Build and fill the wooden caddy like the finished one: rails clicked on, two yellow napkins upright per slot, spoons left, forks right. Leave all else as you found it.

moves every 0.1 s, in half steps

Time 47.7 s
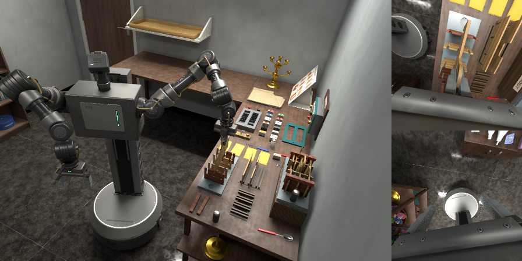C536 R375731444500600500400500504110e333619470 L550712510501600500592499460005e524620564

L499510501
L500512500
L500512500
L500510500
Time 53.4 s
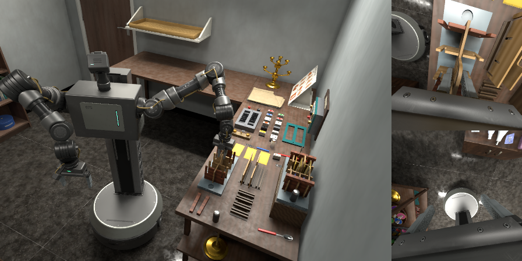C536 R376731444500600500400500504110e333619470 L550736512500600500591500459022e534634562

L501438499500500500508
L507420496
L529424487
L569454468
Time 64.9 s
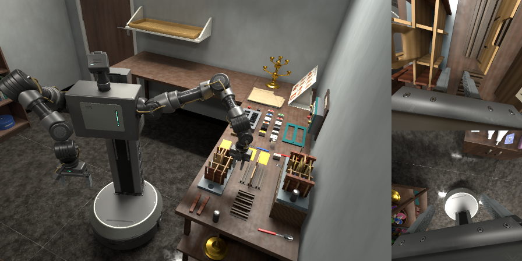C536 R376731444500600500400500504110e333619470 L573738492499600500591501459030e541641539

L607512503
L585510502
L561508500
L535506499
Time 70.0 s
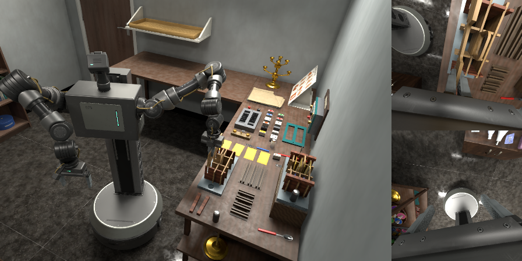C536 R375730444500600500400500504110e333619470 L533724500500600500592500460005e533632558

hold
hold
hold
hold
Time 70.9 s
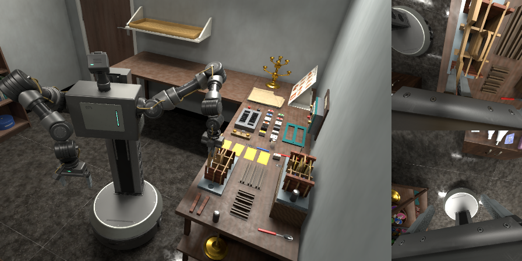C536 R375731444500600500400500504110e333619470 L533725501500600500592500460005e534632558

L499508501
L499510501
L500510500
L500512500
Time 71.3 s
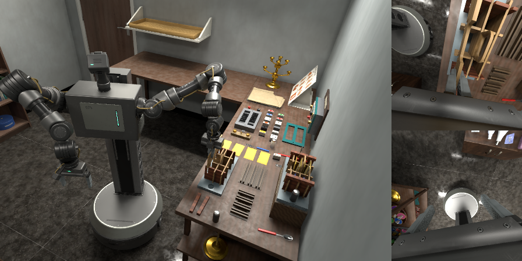C536 R375731444500600500400500504110e333619470 L533727501500600500592500460005e534633558

L500510500
L499512501
L499512501
L500512500
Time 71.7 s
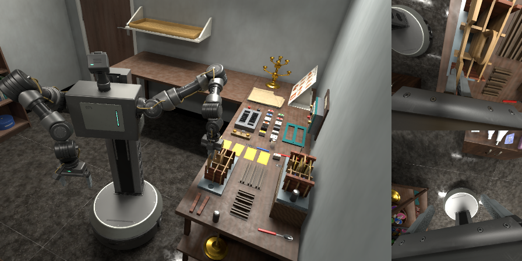C536 R375731444500600500400500504110e333619470 L533730501500600500592500460005e535635557

L500510500
L500510500
L499512501
L499512501
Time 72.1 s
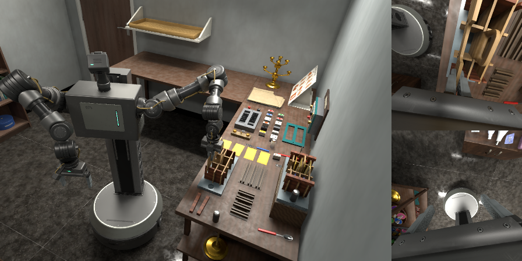C536 R375731444500600500400500504110e333619470 L533732501500600500592500460005e536636557

L500510500
L500510500
L500512500
L499512501
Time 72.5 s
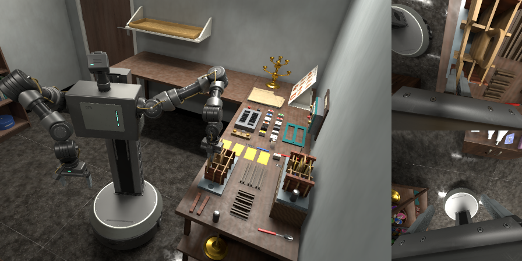C536 R375731444500600500400500504110e333619470 L534735501500600500592500460005e537638556

L499512501
L500510500
L500510500
L500512500
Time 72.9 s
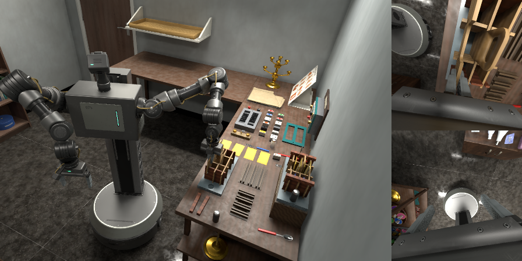C536 R376731444500600500400500504110e333619470 L534737501500600500592500460005e538639555

L499512501
L497512500
L497512500
L500512500
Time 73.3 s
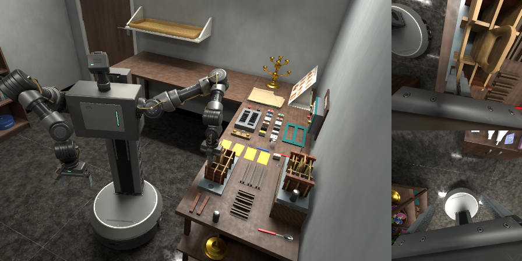C536 R376731444500600500400500504110e333619470 L533740501500600500591500459005e539640554

L499510501
L499510501
L499512501
L500512500
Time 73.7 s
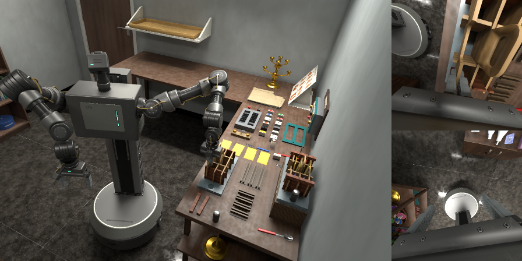C536 R375731444500600500400500504110e333619470 L533742501500600500591500459005e539642554

L500510500
L499510501
L499512501
L499512501
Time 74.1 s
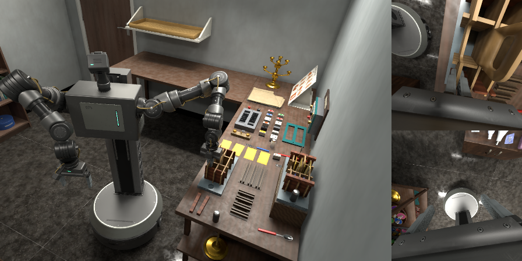C536 R375731444500600500400500504110e333619470 L534745501500600500591500459005e540643553

L500512500
L500512500
L499512501
L499510501
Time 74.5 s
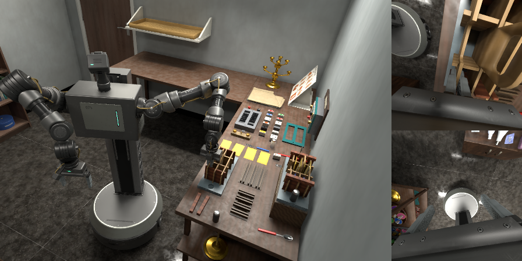C536 R376731444500600500400500504110e333619470 L534747501500600500591500459005e541645552

L499510501
L499512501
L499512501
L499512501
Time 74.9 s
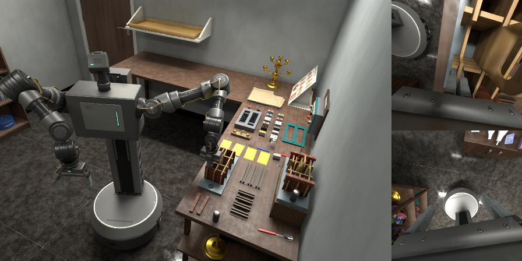C536 R376731444500600500400500504110e333619470 L534750501500600500591500459005e541646551

L499510501
hold
L500500500
hold
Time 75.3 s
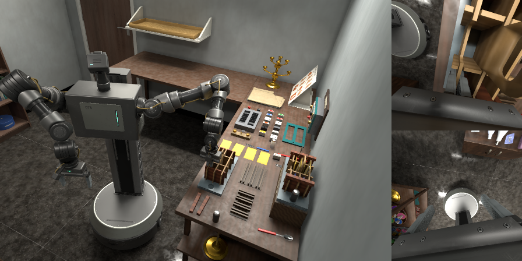C536 R375731444500600500400500504110e333619470 L533750501500600500591500459005e542646551

hold
hold
hold
hold
L499500501500500500515
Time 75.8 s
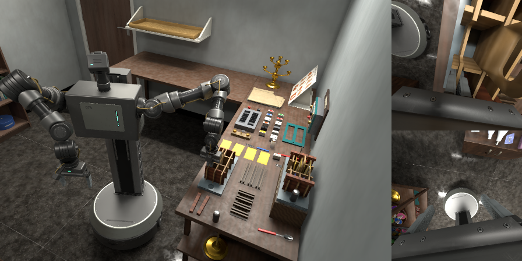C536 R375731444500600500400500504110e333619470 L534750501500600500591500459005e542646551

hold
hold
hold
hold
hold
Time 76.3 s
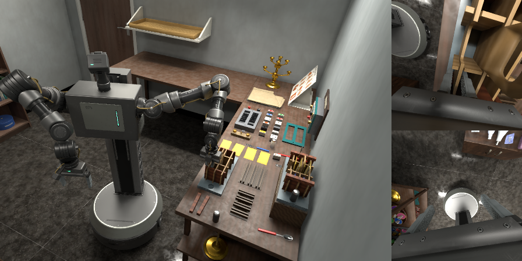C536 R375730444500600500400500504110e333619470 L533750501500600500591500459020e542646551

L500484500
L500460500
L499438493500500500522
L495426480
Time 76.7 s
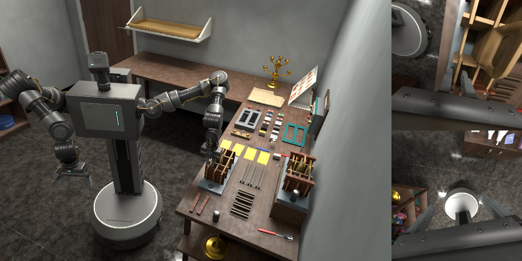C536 R375730444500600500400500504110e333619470 L533741500500600500591500459020e540642553

L490440449
L484470408501502501500
L480496389
L483506398501502501500
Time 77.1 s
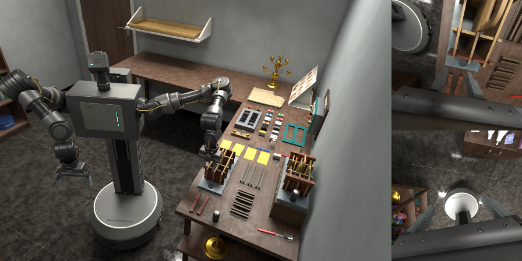C536 R375731444500600500400500504110e333619470 L530735482499600501591501458042e542645541

L485506415
L485508426499502499500e503530422
L485522432e489494425
L486538433e475464419
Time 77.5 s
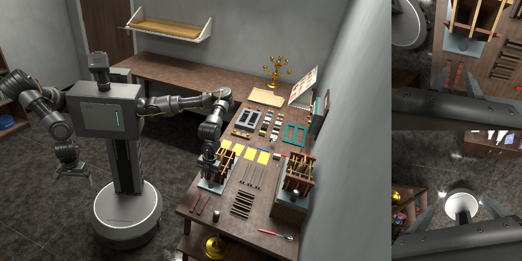C536 R376730445500600500400500504110e333619470 L528738469500600501591500458042e543651525

L486548433e469464416
L486562433499502501500
L487578437
L491572450499502501500
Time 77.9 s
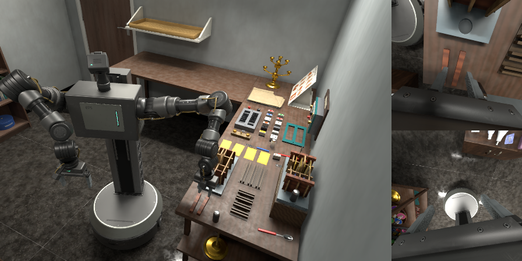C536 R375730444500600500400500504110e333619470 L525753455500600502590501457042e538648506

L494550464497502500500
L498524480
hold
hold
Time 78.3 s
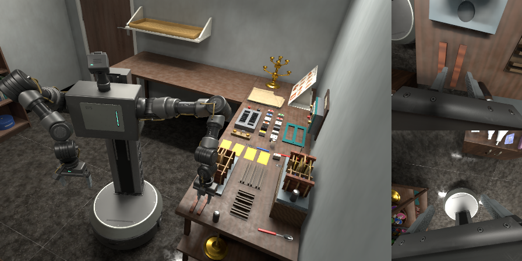C536 R375730444500600500400500504110e333619470 L525757451500600500590500456042e536650499

L499498501
hold
hold
L500500500
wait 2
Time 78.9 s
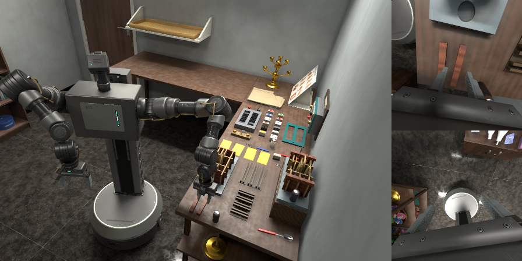C536 R375730444500600500400500504110e333619470 L525757451500600500590500456042e536650500

L500520500
L501540499
L503550500
L504542499
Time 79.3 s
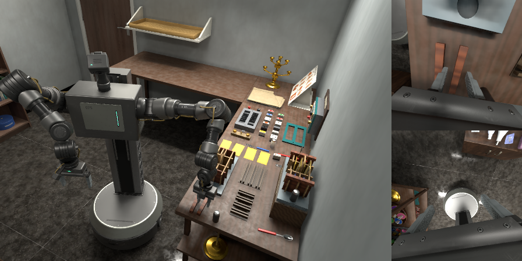C536 R375731444500600500400500504110e333619470 L525764451500600500590501456042e535654497

L501526499
hold
hold
L499498501500500500460
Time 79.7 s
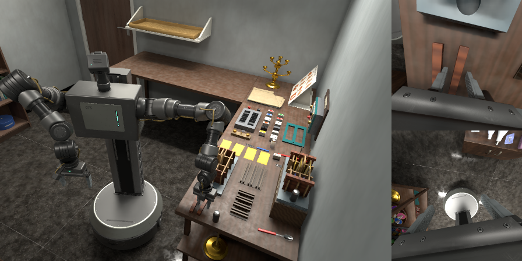C536 R375730444500600500400500504110e333619470 L525767451500600500590500456042e535655496

L501500501500500500460
L501500501500500500460
L500500500500500500472
hold
hold
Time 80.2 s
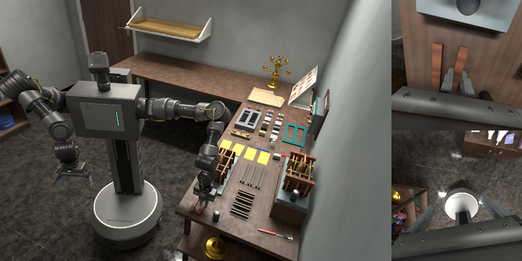C536 R375731444500600500400500504110e333619470 L525767451500600500590500456017e535655496

L500498500
hold
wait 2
L499476501499498499500
L500450503
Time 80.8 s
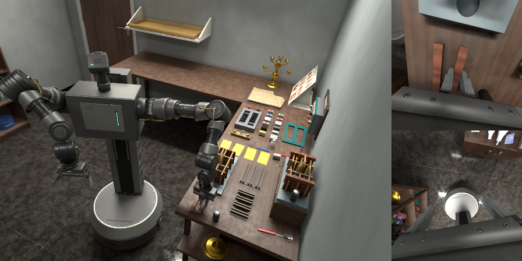C536 R376731444500600500400500504110e333619470 L525764451500600500590500457017e535655496

L504418513500494500500
L508398523503488503500
L511382529503484503500
L513374534503482503500e508458570
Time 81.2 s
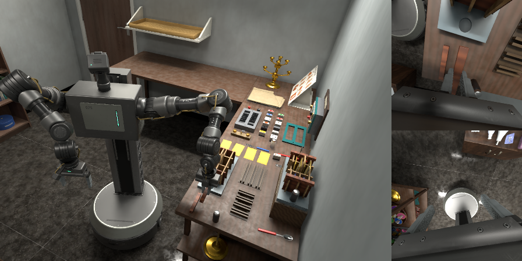C536 R375731444500600500400500504110e333619470 L527743455499600500593501464017e537646508

L516376543504478504500e503452572
L521384554506472506500e493440573
L532412577504460507500e485432589
L541444601503448511500e489448610
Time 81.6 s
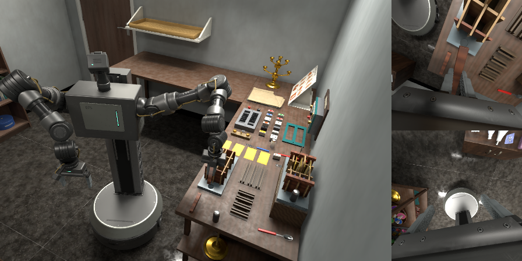C536 R375731444500600500400500504110e333619470 L532723468494600501599506487017e537635524

L548474620502438514500e498480626
L551490623504436516500e501502626
L552500621501434516500e494508624
L551500620500434514500
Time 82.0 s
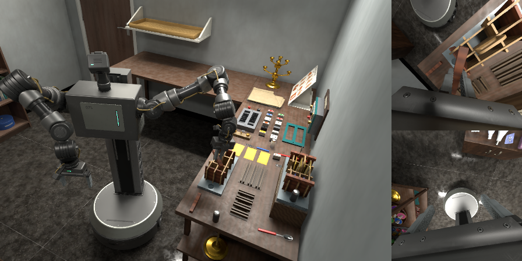C536 R376730444500600500400500504110e333619470 L542721492483598496593517531017e536634550

L551498620498436513500
L551498620497436514500e470516617
L552504619495436513500e469524612
L552512616494436511500e467528601
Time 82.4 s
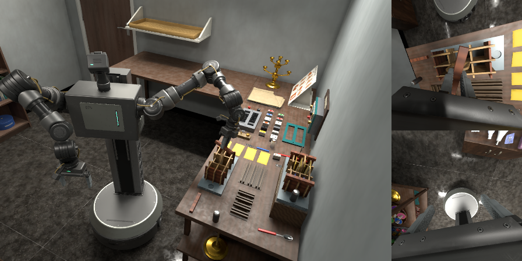C536 R375730444500600500400500504110e333619470 L552721517478596483568527568017e530637574

L548530606494442511500e470534587
L540548591494450508500
L530556566497464506500
L520552541497478503500
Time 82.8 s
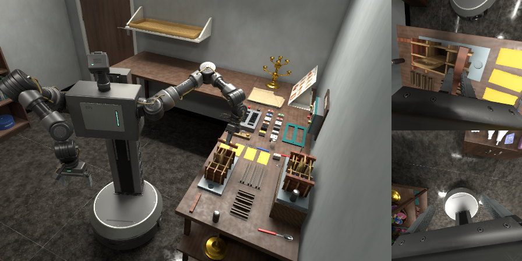C536 R375730445500600500400500504110e333619470 L560731533480594473542533584017e526645589

L511544520499488501500
L504534507
L500520500
hold
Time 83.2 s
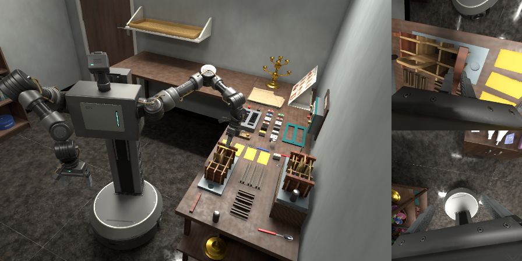C536 R376730444500600500400500504110e333619470 L561737535480594472539534586017e526649591

hold
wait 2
L500500500
L499506499
L499510496
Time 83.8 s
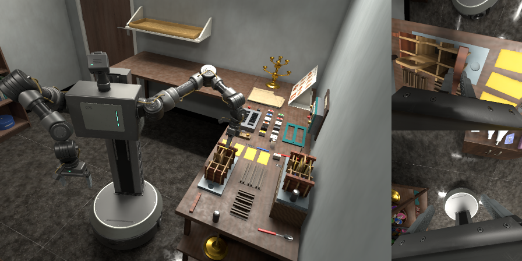C536 R375731444500600500400500504110e333619470 L561738535480594472539534586017e526650591

L497510494499502499500
L496506493
L492502494
L490502496501500501500
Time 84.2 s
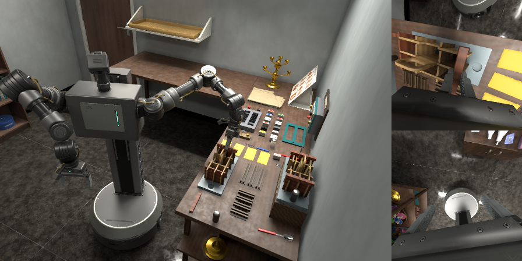C536 R375730444500600500400500504110e333619470 L560738533481594471540534585017e527651591

L490502498
L492502500499500499500
L493504501496502493500
L493504498496500493500
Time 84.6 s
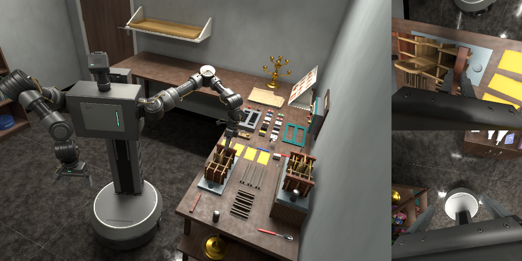C536 R376731444500600500400500504110e333619470 L559739533485594470540534585017e525651593

L493504496499496496500
L494504494504496499500
L497502494513498496500
L497502494516498493500
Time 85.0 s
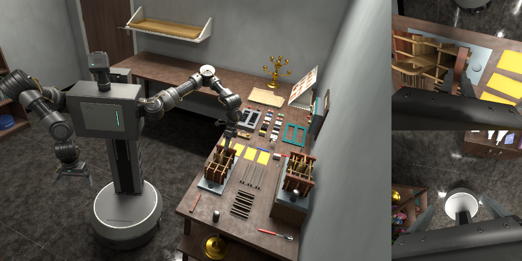C536 R376730444500600500400500504110e333619470 L559739533489596475539528588017e525651593

L494502494517500492500
L496502496516500493500
L497504494519500493500
L499504496519500493500
